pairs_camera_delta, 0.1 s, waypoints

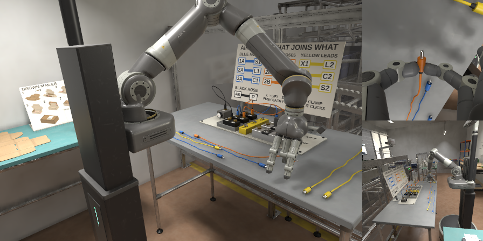R 392 143 944, 5 94 33, -66 28 -70, 5, tips 0 -17 157, 30 102 173, 0 11 159, -30 103 173. Base. Camera 521, -8 -94 -32

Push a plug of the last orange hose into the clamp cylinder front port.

position x=-5 y=-47 z=+17 rotation rx=+0.8 ry=-19.6 rz=-2.5 grip=-5 thumb thumb_x=+0 thumb_y=+16 thumb_z=-10 index index_x=+0 index_y=-7 index_z=+3 middle middle_x=+0 middle_y=-27 middle_z=-19 ring ring_x=+0 ring_y=-5 ring_z=+2 | base forward=+0 left=+0 turn_left=+0.0
